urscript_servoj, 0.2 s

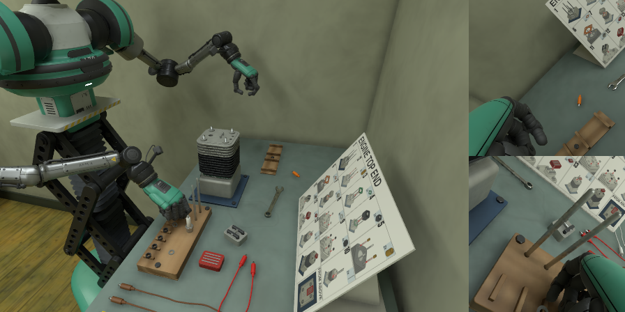R joints 18 44 -58 110 2 -64 70, 401 -145 30, 1 0 -100, 100 -7 1, 9, tips 17 30 106, 18 64 108, 6 44 74, -10 40 66, -21 39 60. L joints 22 41 -5 109 44 -84 7, 502 305 273, 0 0 -100, -98 18 0, 10, tips 18 -29 106, 17 -64 108, 6 -43 74, -10 -40 66, -22 -39 59. Torso joints 388. Base. Camera 747 -676 582, -25 83 -49, 96 28 -1
servoj([0.3108, 0.7649, -1.0182, 1.9120, 0.0277, -1.1245, 1.2231]) # right
rq_move(231) # right
set_thumb([0.017, 0.030, 0.106]) # right
set_index([0.018, 0.064, 0.108]) # right
set_middle([0.006, 0.044, 0.074]) # right
set_ring([-0.010, 0.040, 0.066]) # right
set_little([-0.021, 0.039, 0.060]) # right
servoj([0.3764, 0.7211, -0.0833, 1.9073, 0.7680, -1.4734, 0.1269]) # left
rq_move(229) # left
set_thumb([0.018, -0.029, 0.106]) # left
set_index([0.017, -0.064, 0.108]) # left
set_middle([0.006, -0.043, 0.074]) # left
set_ring([-0.010, -0.040, 0.066]) # left
set_little([-0.022, -0.039, 0.059]) # left
set_torso([0.388])
set_base([0.000, 0.000, 0.0000])

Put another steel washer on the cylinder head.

servoj([0.3029, 0.7665, -1.0203, 1.9169, 0.0190, -1.1247, 1.2293]) # right
rq_move(230) # right
set_index([0.017, 0.064, 0.108]) # right
rq_move(228) # left
set_middle([0.006, -0.044, 0.074]) # left
set_little([-0.021, -0.039, 0.059]) # left
set_base([0.000, 0.000, -0.0001])
